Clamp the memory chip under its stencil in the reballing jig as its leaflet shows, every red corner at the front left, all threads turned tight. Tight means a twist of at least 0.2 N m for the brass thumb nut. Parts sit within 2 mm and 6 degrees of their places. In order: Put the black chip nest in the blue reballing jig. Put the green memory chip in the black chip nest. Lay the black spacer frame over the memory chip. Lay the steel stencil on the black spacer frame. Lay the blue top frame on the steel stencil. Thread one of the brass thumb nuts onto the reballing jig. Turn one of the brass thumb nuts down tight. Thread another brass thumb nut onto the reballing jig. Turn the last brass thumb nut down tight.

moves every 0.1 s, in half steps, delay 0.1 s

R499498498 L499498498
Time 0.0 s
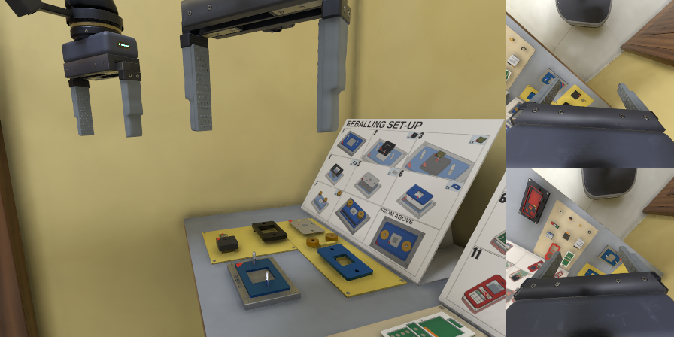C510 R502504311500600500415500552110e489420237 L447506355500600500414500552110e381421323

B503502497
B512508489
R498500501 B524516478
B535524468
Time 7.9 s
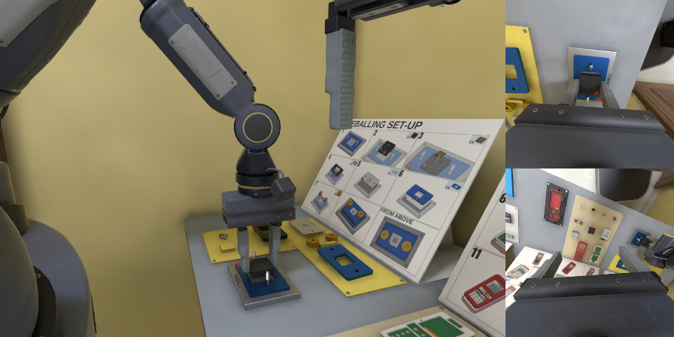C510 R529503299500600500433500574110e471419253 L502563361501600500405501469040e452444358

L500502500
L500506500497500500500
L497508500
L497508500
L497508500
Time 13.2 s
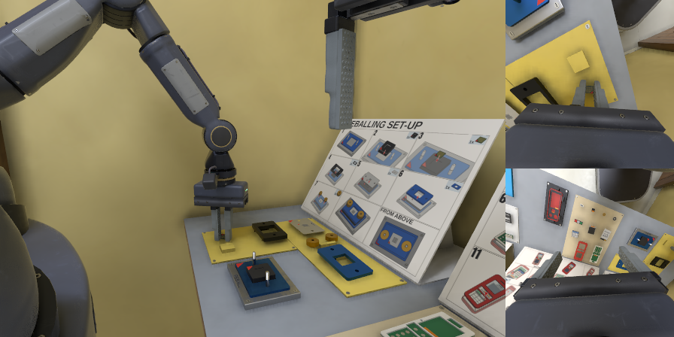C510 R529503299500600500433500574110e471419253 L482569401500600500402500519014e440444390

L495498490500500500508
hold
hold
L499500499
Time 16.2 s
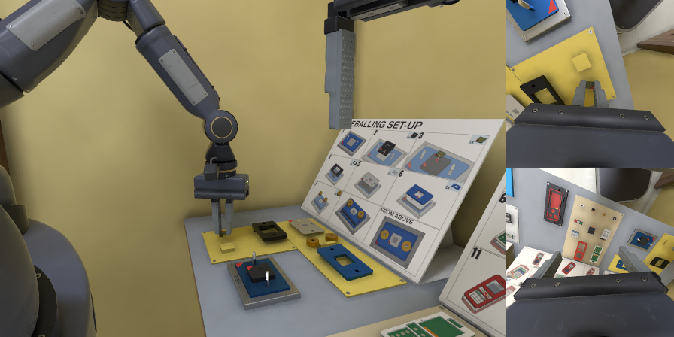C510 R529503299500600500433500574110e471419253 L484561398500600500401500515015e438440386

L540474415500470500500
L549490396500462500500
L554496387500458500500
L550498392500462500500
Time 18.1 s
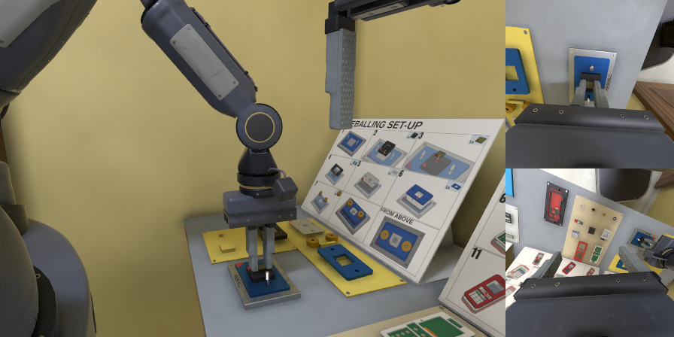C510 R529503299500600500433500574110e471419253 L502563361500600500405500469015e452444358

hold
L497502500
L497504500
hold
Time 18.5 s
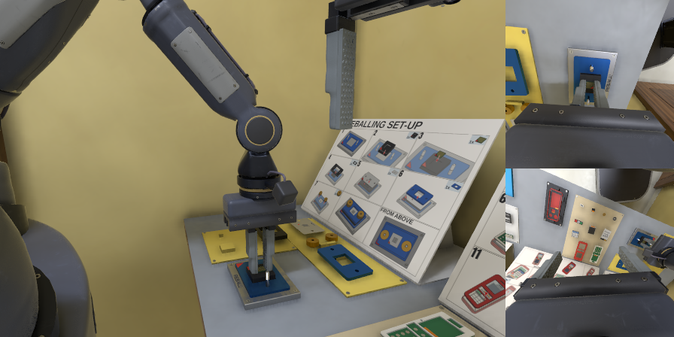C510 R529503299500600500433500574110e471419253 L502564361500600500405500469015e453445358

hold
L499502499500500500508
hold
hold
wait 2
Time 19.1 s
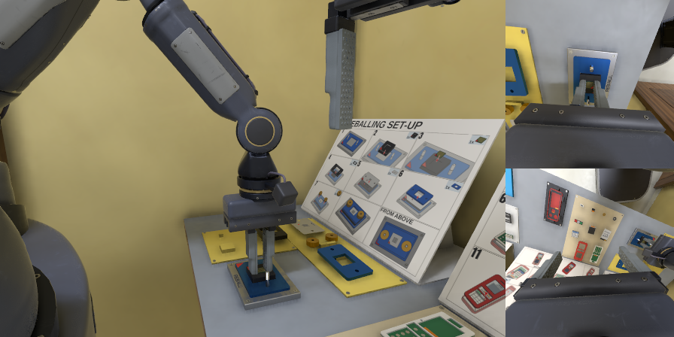C510 R529504299500600500433500574110e471419253 L502564361500600500405500469022e453445358

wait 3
L497496503e498498509
L496492504500500500478e496496510
hold
hold
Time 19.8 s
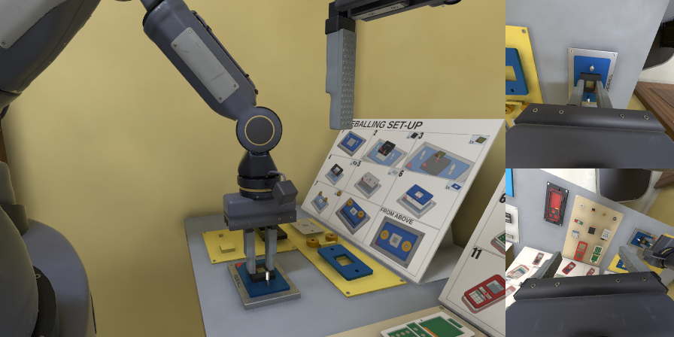C510 R529503299500600500433500574110e471419253 L502564361500600500405500469021e452444359

L497498500
hold
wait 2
L497502500
L497504500
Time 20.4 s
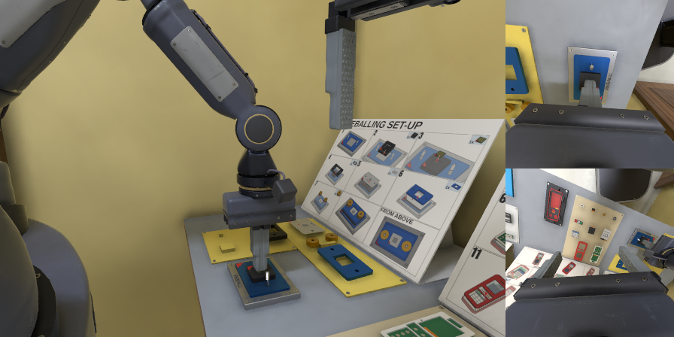C510 R529503299500600500433500574110e471419253 L502564361500600500405500469000e452444359

L497504500
hold
L499500499
L500500497
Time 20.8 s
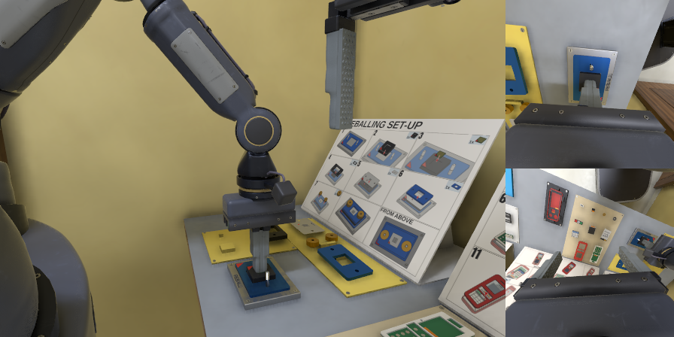C510 R529503299500600500433500574110e471419253 L502564361500600500405500469000e453445359

hold
L498500496
hold
hold
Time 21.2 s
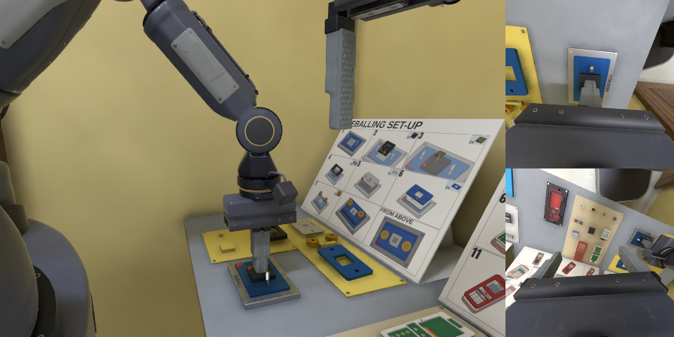C510 R529503299500600500433500574110e471419253 L502564361500600500405500469000e453445358

hold
hold
hold
L497488500
L499474501
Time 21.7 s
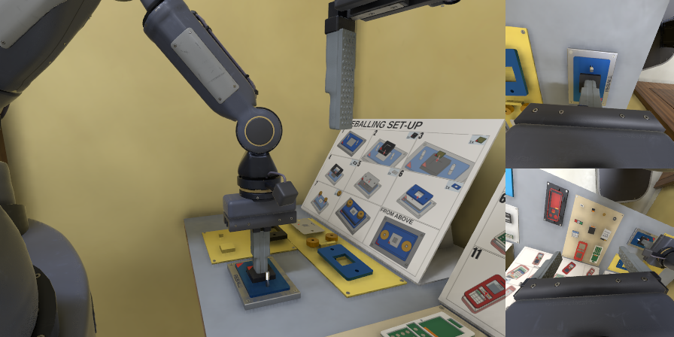C510 R529503299500600500433500574110e471419253 L502564361500600500405500469000e452444358

L499466507
L501466520500500500540
L503478547500500500540
L508490575500500500540
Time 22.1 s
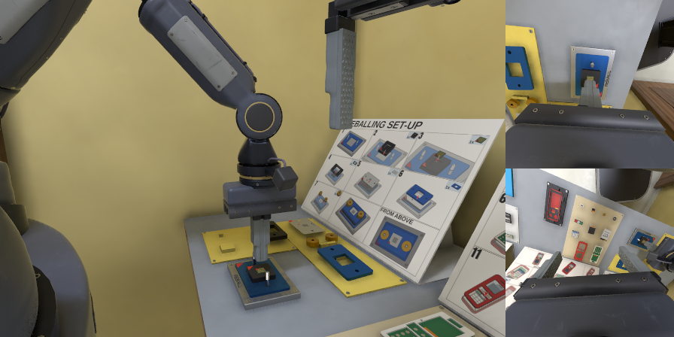C510 R529503299500600500433500574110e471419253 L503558363500600500405500469000e450441361

L509498603500500500540
L511500624500500500540
L514500630501500499540
L513500623
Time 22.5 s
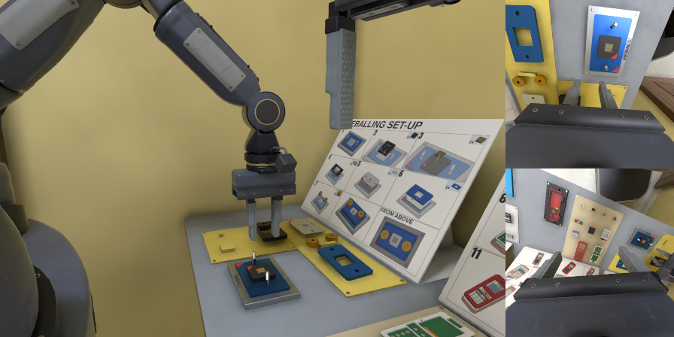C510 R529503299500600500433500574110e471419253 L505558386500600500405500469049e450446374

L510504604
L508510575
L503514544500500500500
L499512518
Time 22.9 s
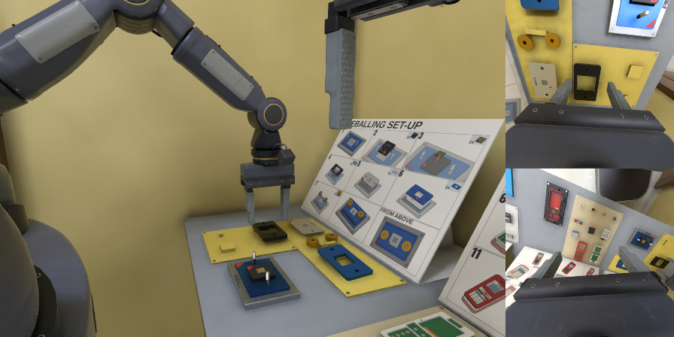C510 R529503299500600500433500574110e471419253 L507559406500600500405500469068e451452383

L499506504
L499504501
hold
hold
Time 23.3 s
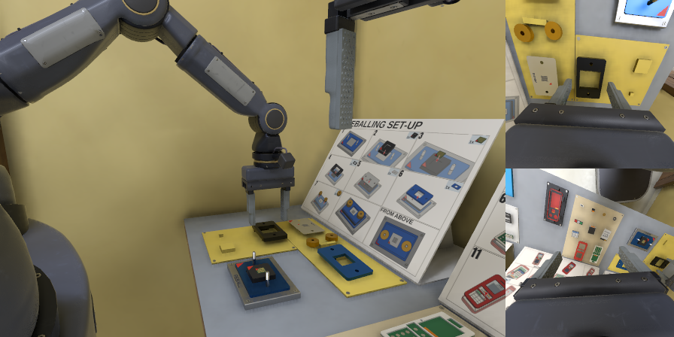C510 R529503299500600500433500574110e471419253 L508561407500600500405500469068e451453384

hold
L497506500
L499516499
L499522499
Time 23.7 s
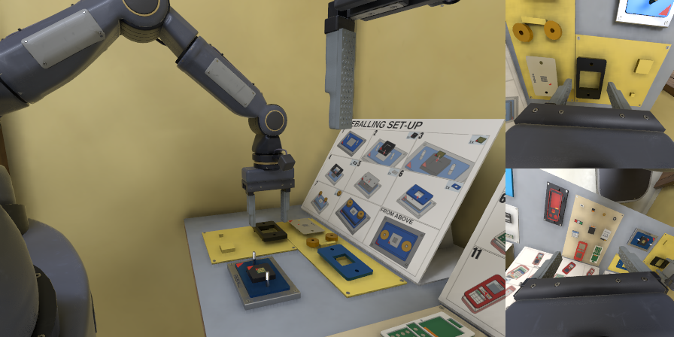C510 R529503299500600500433500574110e471419253 L508563407500600500405500469068e452454384

L499520499
L497514500
L497508500500500500483
hold
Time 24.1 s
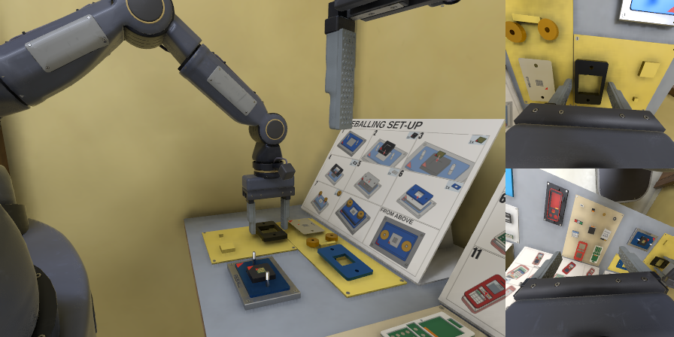C510 R529503299500600500433500574110e471419253 L508566407500600500405500469068e453456385

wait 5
L497498500500500500494
hold
hold
L499486499
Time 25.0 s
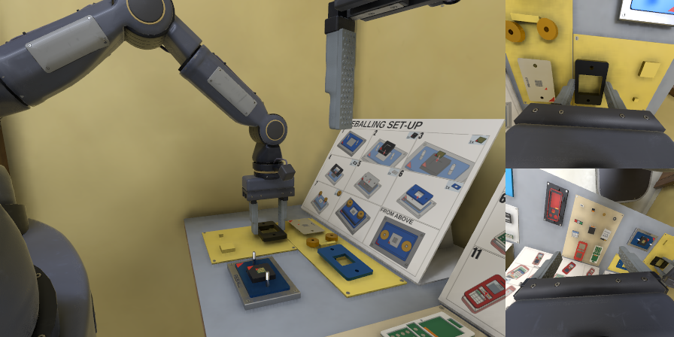C510 R529503299500600500433500574110e471419253 L508566407499600500405500469056e453456385

L498472496
L496454480
L493446461
L488456430
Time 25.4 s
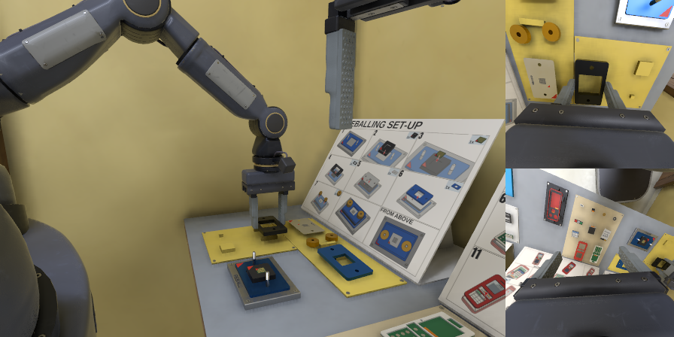C510 R529503299500600500433500574110e471419253 L507560404500600500405500469056e450450381

L486474406
L484490385
L483496376
L482498380e495478441
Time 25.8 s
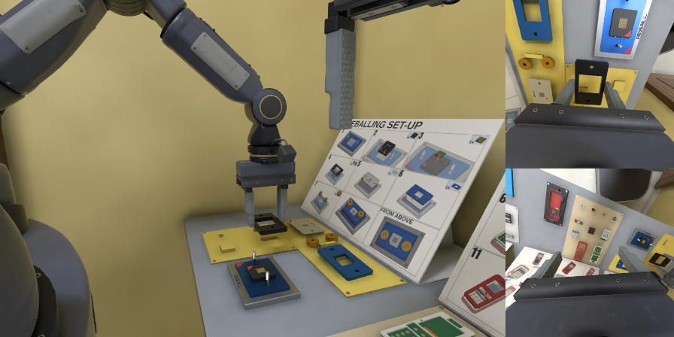C510 R529503299500600500433500574110e471419253 L505555384500600500405500469056e449443369

L482498392
L486504417
L491510448
L495514473
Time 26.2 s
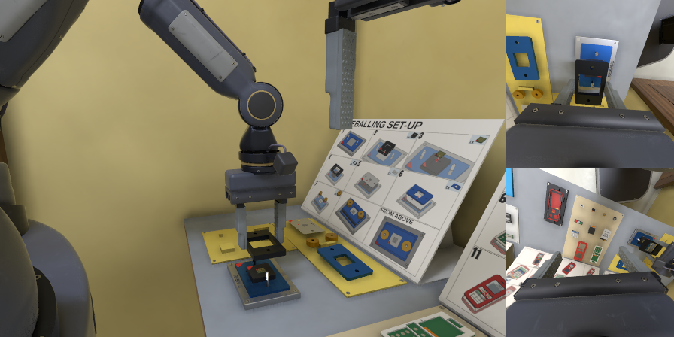C510 R529503299500600500433500574110e471419253 L502556363499600501405500469056e449441359

L497512489
hold
L497502500
hold
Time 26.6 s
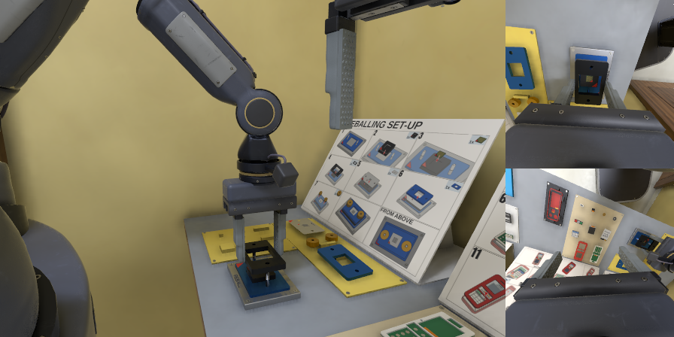C510 R529503299500600500433500574110e471419253 L502558361499600500405499469056e450441358

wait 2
L499500501501500499500
L499504501
L497508500
L497510500
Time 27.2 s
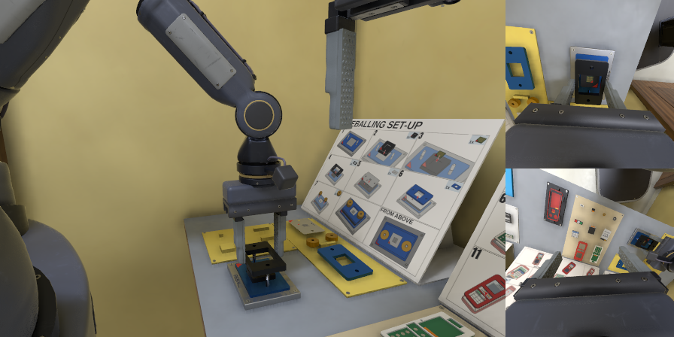C510 R529503299500600500433500574110e471419253 L502559361500600501405500469056e450442358

L497510500
L497510500
L497512500
L497510500
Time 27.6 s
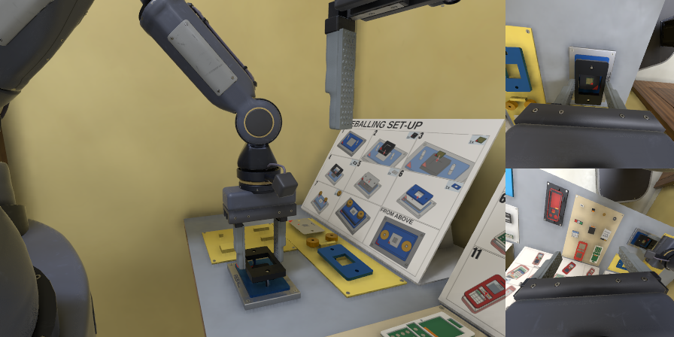C510 R529503299500600500433500574110e471419253 L502562361500600501405500469056e452443358

L497506500
L497504500
L497502500
hold
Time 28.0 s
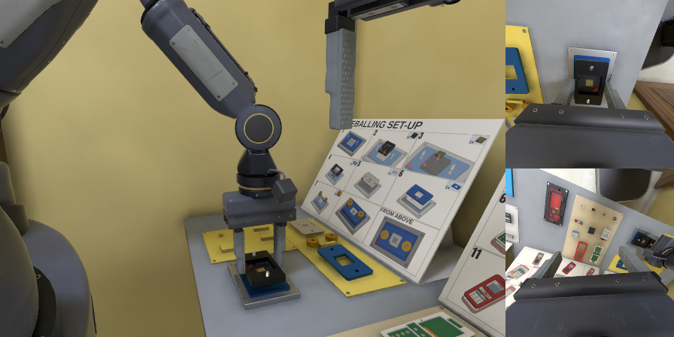C510 R529503299500600500433500574110e471419253 L502563361500600501405500469056e452444358

hold
L497502500
L497506500
L497510500
L500508500
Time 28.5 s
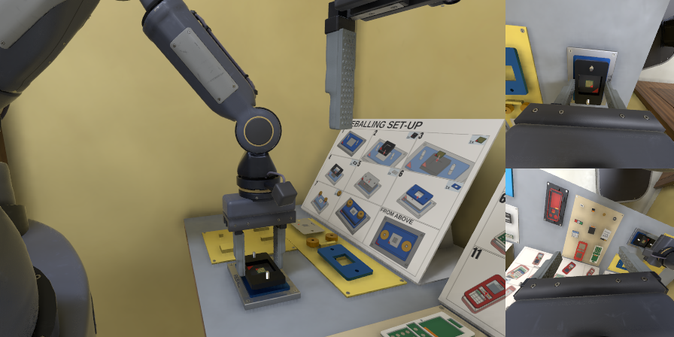C510 R529503299500600500433500574110e471419253 L502565361500600501405500469056e453445358

L500506500
L497502500
hold
hold
L497500500500500500510
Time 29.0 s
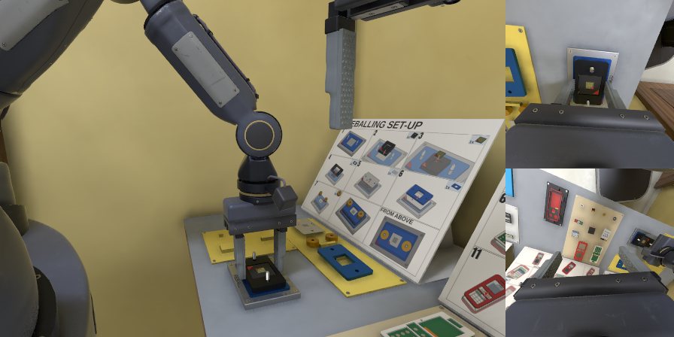C510 R529503299500600500433500574110e471419253 L502566361500600501405500469056e453446358

hold
hold
hold
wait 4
L497484500
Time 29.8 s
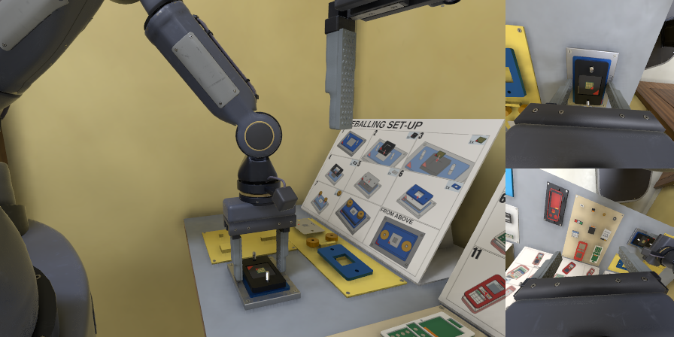C510 R529503299500600500433500574110e471419253 L502566361500600501405500469066e453446358

L499470501
L502460507
L508460518500500500503
L519472542
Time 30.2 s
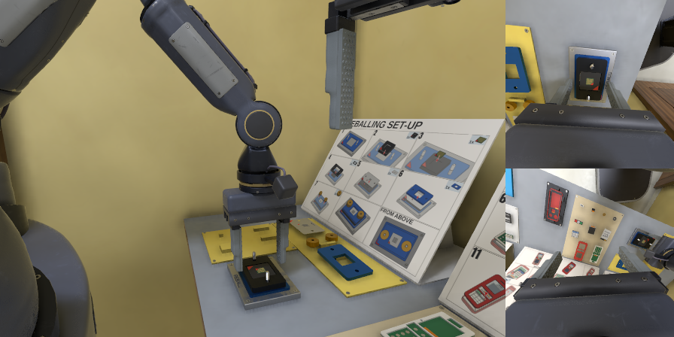C510 R529503299500600500433500574110e471419253 L503560362500600501405500469066e450442359

L533488568
L547498594
L556500611
L559500622
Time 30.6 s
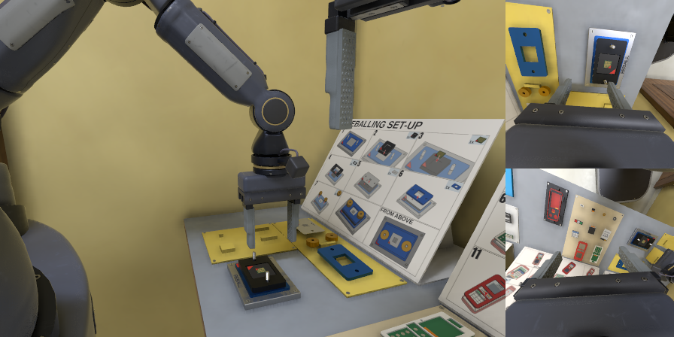C510 R529503299500600500433500574110e471419253 L511557378500600501405500469069e454449369

L561498620
L561498620
L556502611
L547510594
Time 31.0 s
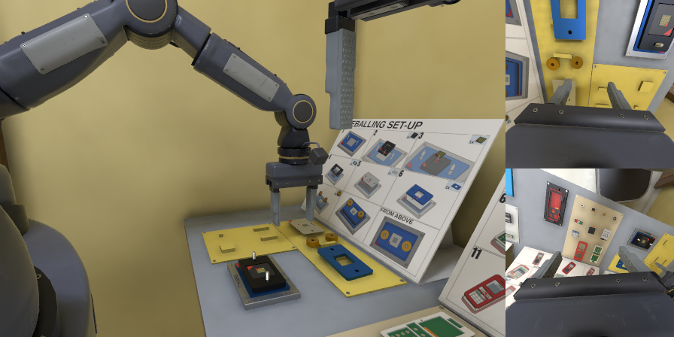C510 R529503299500600500433500574110e471419253 L524557403499600500405499469069e459465381

L536518571
L520518540500500497500
L508512518
L502506504
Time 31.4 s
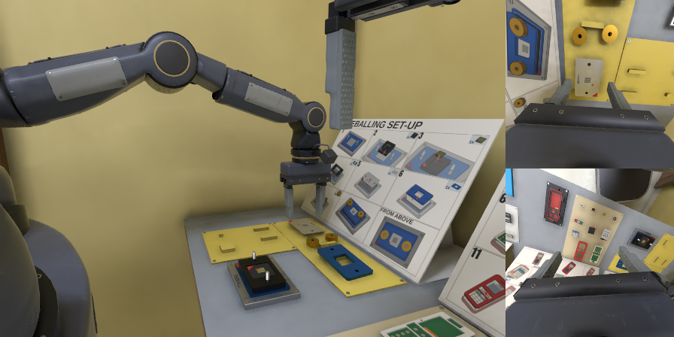C510 R529503299500600500433500574110e471419253 L530561416500600500405500469069e462478387

hold
L499500501
hold
hold
